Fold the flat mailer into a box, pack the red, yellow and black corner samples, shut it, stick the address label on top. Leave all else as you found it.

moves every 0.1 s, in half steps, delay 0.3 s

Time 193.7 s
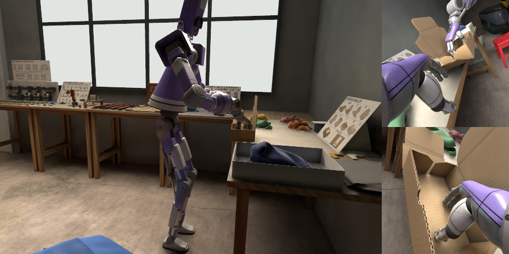C512 R581591621505600495578499562062t515508624i524586625m506585626r490540566e505528560 L587586693510590458477543587060t515491624i524416625m506416625r490460566e514528752

Rt505511500i500496500 L502502500
L500504500
hold
Ri499495501
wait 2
Rt505512499i499495500 L503492482488504497500
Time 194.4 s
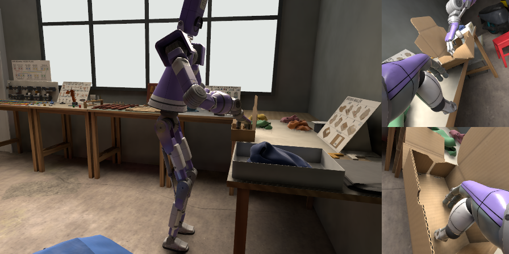C512 R581591621505600495578499562062t515508624i524585625m506585626r490540566e505528560 L587586693510590459477543587060t515491624i524416625m506416625r490460566e514528752

L504484464476508495500
L504476458468512494500
Ri500494500 L502468464468514494500
Rt505511500 L502462466474516494500
L502462464482518495500e525502487
L501464456490518499500
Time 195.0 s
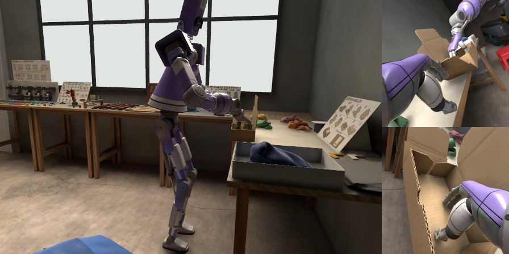C512 R581591621505600495578499562060t515510624i524585625m506585626r490540566e505528560 L587581686510580441486560578060t515491624i524416625m506416625r490460566e515533746

Rt504510500 L499470452496518500500
Ri499494500 L499476448500518502500
L501478446500520500500
Rt503510501 L503482444500524500500
Ri499493501 L503488444500526500500
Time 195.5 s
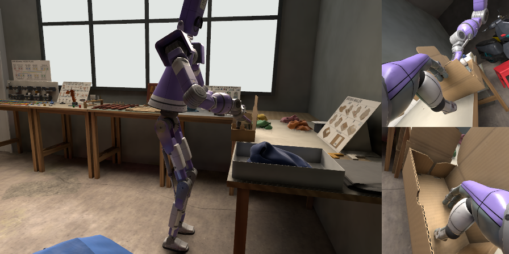C512 R581591621505600495578499562060t516510624i524585625m506585626r490540566e505528560 L586572674502574433499567574060t515491624i524416625m506416625r490460566e522533743

Rt503509501 L503496446500520502500
L503504450500512502500
Ri500494500 L499512452502506500500
L497516452506502498500
Rt503509499 L497522454514500497500
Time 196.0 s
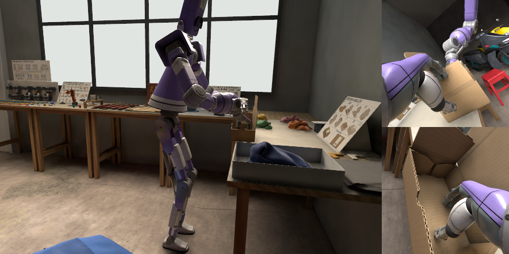C512 R581590621505600495578499562059t515510625i523584626m506585626r490540566e505528560 L586570661489574434512567573060t515491624i524416625m506416625r490460566e531534734

Ri500495499 L496526458522500497500i500498500
L496532468530500496500e514494501
Rt503508499 L499536476536500494500
L501532488540500494500
Rt503508500 L502526494540500494500i500501500m500499501
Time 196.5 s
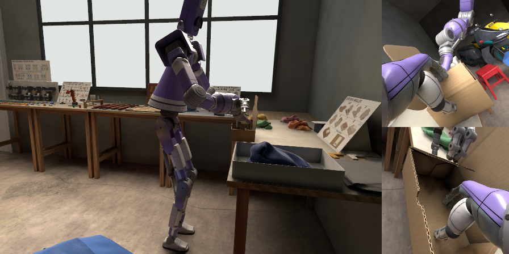C512 R581591621505600495579499562060t515510624i524584625m506585626r490540566e505528560 L584575650490583445514556582060t515491624i524415625m506417625r490460566e534535730

L502518498542498492500
L502512500542498492500
L500506498539500490500
L500504500537500488500
L503502512526500494500
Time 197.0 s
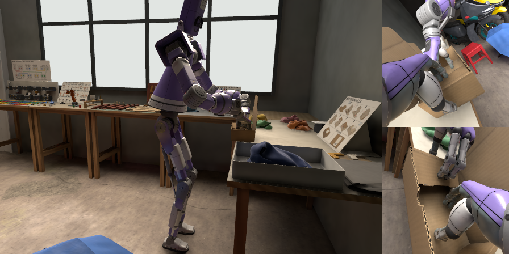C512 R581591621505600495579499562060t515510624i524584625m506584626r490540566e505528560 L585581650497597477516523596061t515491624i524416625m506415626r490460566e539531731

Rt503508501i500494501 L507500522514500503500m501501500
Rm500500499 L507502520m501503500
Lm500504499
Rt502507500i499494500 L502502504i499502500
Li499503501m500505499
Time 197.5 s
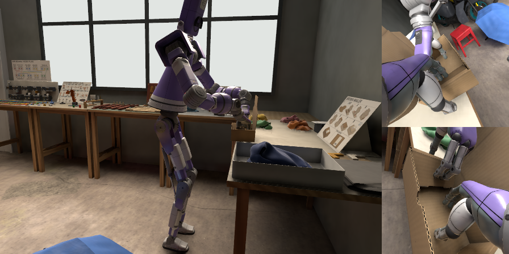C512 R581591621505600495579499562059t515510625i524584626m506584625r490540566e505528560 L585582653500600496517504598063t515491624i524414625m507413626r490460566e543528732

Rm500500501 Lt501492500i497499500m497498500
Lt503477500
Lt503475500i498506500m498505500
Lt503476499i500513501m499512501
Rt503506500i500495500 Li501508502m499513500
Lt501492499i501504502m499518496
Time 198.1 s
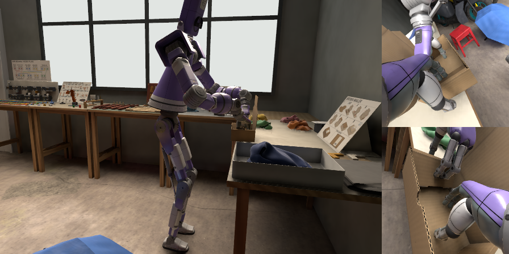C512 R581591621505600495579499562060t515510625i523584626m506585626r490540566e505528560 L585582654500600496517504598050t517476625i522412625m504411625r490460566e543528732

Lt500495499m500518495
Rt502506500 Lt499493497i500503501m500517495
Ri500495500 Lt499492496i500502500m501517494
Lt498492496m501516494
Lt498490495m502516493
